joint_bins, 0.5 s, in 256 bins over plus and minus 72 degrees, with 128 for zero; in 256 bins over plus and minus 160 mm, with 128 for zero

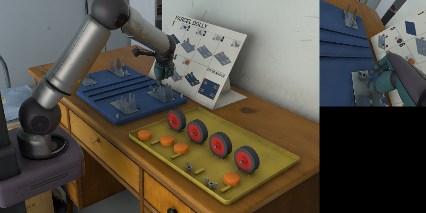R joints 22 37 38 92 14 30 -58, 595 151 56, 1 6 -100, 62 78 5, 5, tips 15 32 125, 16 62 126, 7 43 70, -10 40 63, -22 40 56. Torso joints 523. Base. Camera -258 -977 661, 54 71 -44, 80 -60 0

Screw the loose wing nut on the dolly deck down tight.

107 115 104 140 129 109 164 28 128 124 128 128 132 128 128 129 130 128 128 130 128 128 129 128 128 128 128
